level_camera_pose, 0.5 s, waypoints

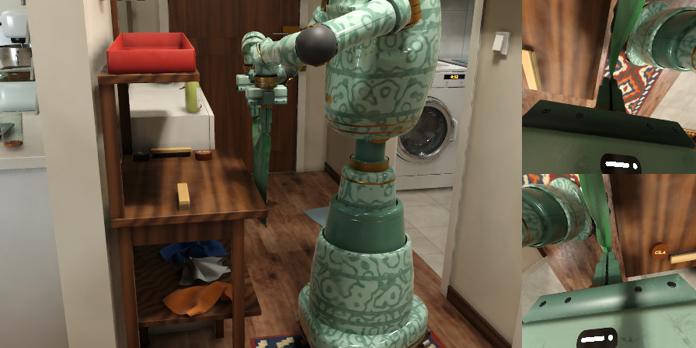R -20 370 1750, 0 100 -2, -98 0 -19, 2. L 15 371 1534, 0 100 1, 98 0 18, 2. Base. Camera 1324, 0 31 95, 100 0 0
R495593688500600498402500481002 L504593633500600501598500518002 B500500500

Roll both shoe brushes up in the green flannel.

R495605688500600498402500481000 L504605633500600501598500518000
